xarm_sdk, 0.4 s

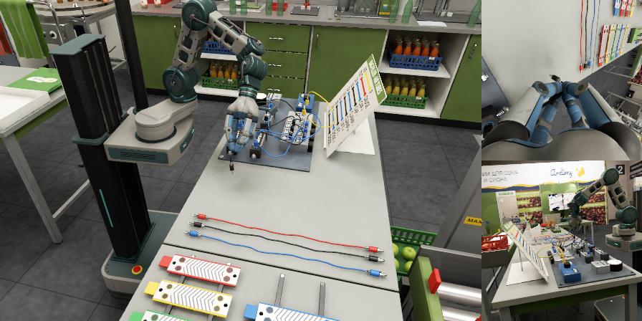R 400 -144 982, -13 -63 -77, -81 -39 45, 1, tips 0 -10 160, 11 0 161, 0 10 161, -10 0 161. Base. Camera 572 -1043 1584, -14 80 -59, 99 17 -1
arm.set_servo_cartesian([399.8, -143.6, 981.6, 149.5, -27.1, -49.4])
arm.set_gripper_position(6)
arm.move_thumb(0.0, -9.9, 160.2)
arm.move_index(10.6, 0.0, 160.7)
arm.move_middle(0.0, 10.2, 160.7)
arm.move_ring(-9.8, 0.0, 160.6)
base.move(0.0, 0.0, 0.0)

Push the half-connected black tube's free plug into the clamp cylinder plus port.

arm.set_servo_cartesian([403.7, -148.2, 951.6, 153.5, -24.3, -51.2])
arm.set_gripper_position(0)
arm.move_thumb(0.0, 6.7, 151.4)
arm.move_index(-12.4, 0.0, 147.7)
arm.move_middle(0.0, -13.0, 147.5)
arm.move_ring(12.9, 0.0, 147.6)
base.move(-0.1, 0.0, 0.0)
